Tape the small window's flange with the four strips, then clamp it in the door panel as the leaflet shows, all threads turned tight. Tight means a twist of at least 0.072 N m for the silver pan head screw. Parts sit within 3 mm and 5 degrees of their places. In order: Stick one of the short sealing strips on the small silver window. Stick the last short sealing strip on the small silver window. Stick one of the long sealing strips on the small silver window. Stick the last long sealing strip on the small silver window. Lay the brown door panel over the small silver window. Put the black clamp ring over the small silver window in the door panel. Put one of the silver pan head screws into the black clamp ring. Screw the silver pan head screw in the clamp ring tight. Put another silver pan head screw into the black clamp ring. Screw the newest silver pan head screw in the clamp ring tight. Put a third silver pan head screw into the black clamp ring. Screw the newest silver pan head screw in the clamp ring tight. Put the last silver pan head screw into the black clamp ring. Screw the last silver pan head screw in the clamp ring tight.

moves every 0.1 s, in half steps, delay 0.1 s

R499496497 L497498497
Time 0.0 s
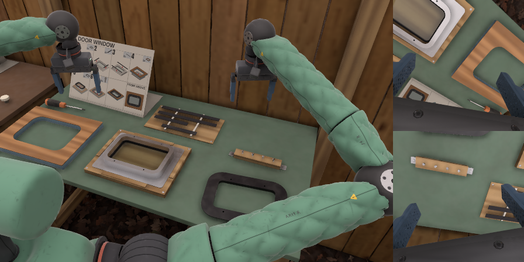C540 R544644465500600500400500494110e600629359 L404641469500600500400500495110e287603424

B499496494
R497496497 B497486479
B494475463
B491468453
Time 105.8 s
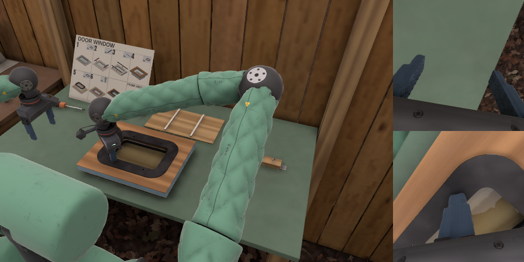C540 R425702452500600500454500589000e542608426 L356689476500600500465500406088e259648398

R503528497500602500500e473476498
R503528497500604500500e469474496
R503528497500600500500e467474496
R503528497500602500500e464472494
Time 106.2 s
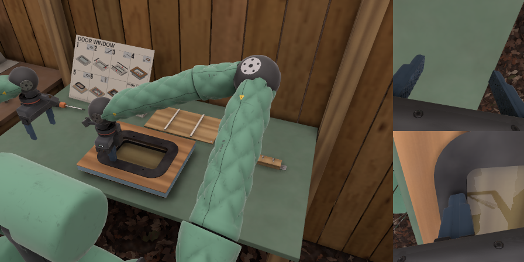C540 R425702452500600500528500596000e538599422 L356689477500600500465500406088e259648398

R503528497500602500500e461470495
R503528497500600500500e457468494
R503528497500602500500e452466491
R503528497498600499500e448468490
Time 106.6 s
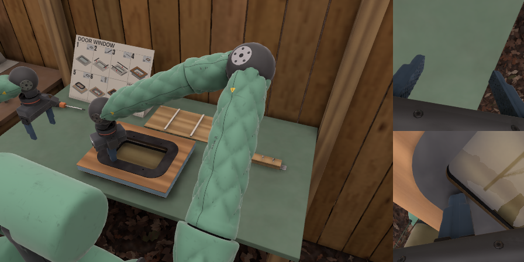C540 R425702452500600500587500550000e532589418 L356689477500600500465500406088e259648398

R503528497498602499500
R503528497500602500500
R503528497500602500500
R503528497500600500500
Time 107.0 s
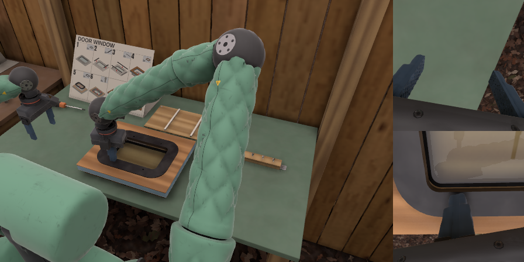C540 R425702452499600500597501476000e523578411 L356689477500600500465500406088e259648398

R503528497501602498500e418460480
R503528497498604499500e412462478
R501528496500602500500e414468478
R501524496500594500500e418476480
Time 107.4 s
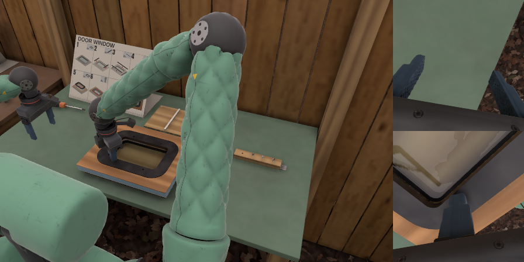C540 R425702452500600500554500416000e510566403 L356689476500600500465500406088e259648398

R501514496500558500500
R501502496
R501496496500504500500
R501494496500502500520
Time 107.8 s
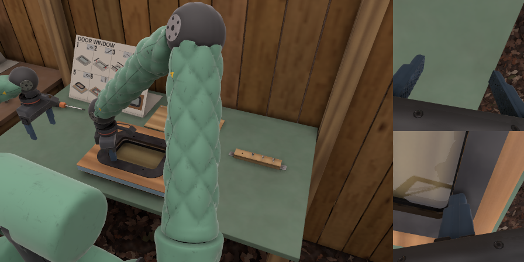C540 R425702452500600500513500401000e500561397 L356689477500600500465500406088e259648398

R502492494
R502492494
hold
R501498498
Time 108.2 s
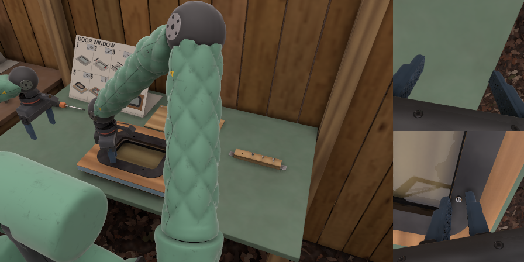C540 R425701452500600500512500401020e500560396 L356689477500600500465500406088e259648398

hold
hold
hold
hold
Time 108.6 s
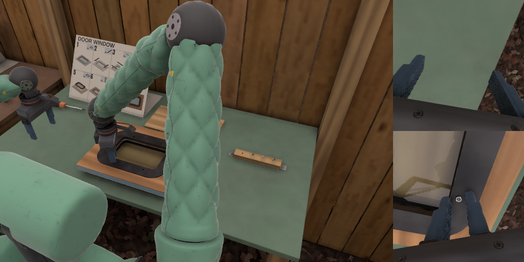C540 R425701452500600500512500401020e500560396 L356689477500600500465500406088e259648398

R501500498502454501500
R501500498500408500500
R504502500500392500500
R504502500500390500500
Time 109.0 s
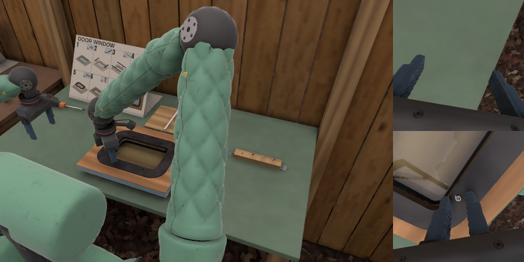C540 R425702452500600500553500415020e507564401 L356689477500600500465500406088e259648398

R501500496500390500500
R500498496500392500500
R500498496500394500500
R501498496500392500500e545568544
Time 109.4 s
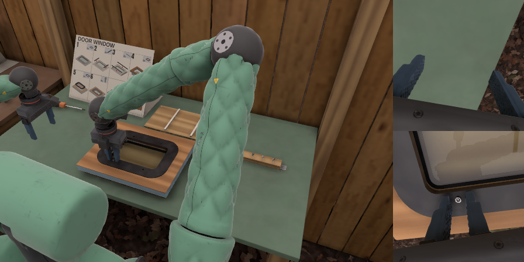C540 R425702452500600500599500484020e523577411 L356689477500600500465500406088e259648398

R503498499500392500500
R501498498500390500500
R501500498500392500500e529564535
R501500498500392500500
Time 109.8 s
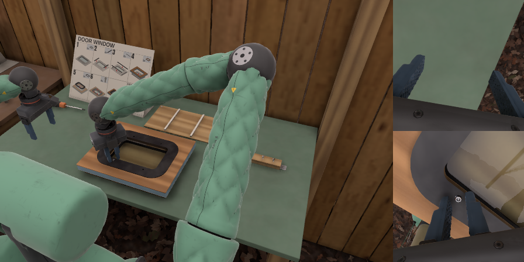C540 R425702452500600500579500561020e533590418 L356689477500600500465500406088e259648398

R501498496500390500500e522560530
R501498496500390500500
R501498496500392500500e517558526
R501500498500392500500
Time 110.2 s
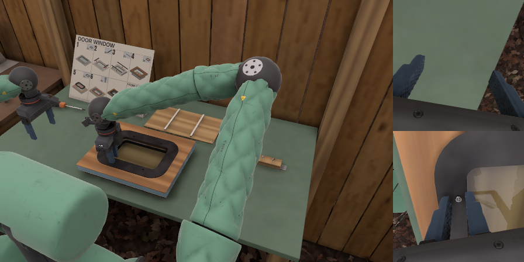C540 R425702452500600500508500600020e540601423 L356689477500600500465500406088e259648398

R501498498500392500500e512554524
R503498499500390500480
R501498496500392500500e509550521
R501498496500392500500
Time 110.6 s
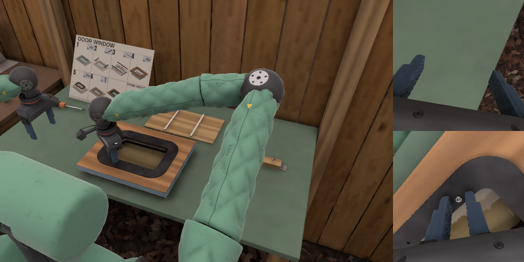C540 R425702452500600500432500574020e544612427 L356689477500600500465500406088e259648398

R501498498500388500500e504546517
R503498499500390500500
R501496498500394500500e502542516
R501498496500392500500
